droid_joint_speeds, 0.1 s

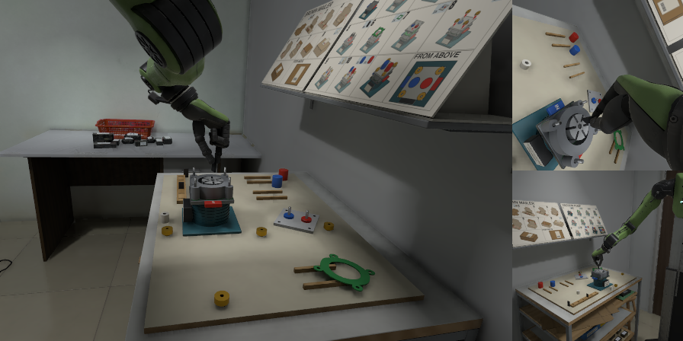R joints -19 43 105 -93 76, 284 -490 992, -30 -13 -94, 34 -94 2, 0, tips 15 38 124, 16 53 126, 7 45 64, -11 42 57. Torso joints 941. Base. Camera -435 -394 1193, 92 -26 -30, -25 -97 7

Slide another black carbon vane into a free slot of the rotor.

[0.04, -0.09, -0.02, -0.48, 0.59, 1.00, 0.000, 0.000, 0.000, 0.000, 0.000, 0.000, 0.000, 0.000, 0.000, 0.000, 0.000, 0.000, 0.000, 0.000, 0.000, 0.00]
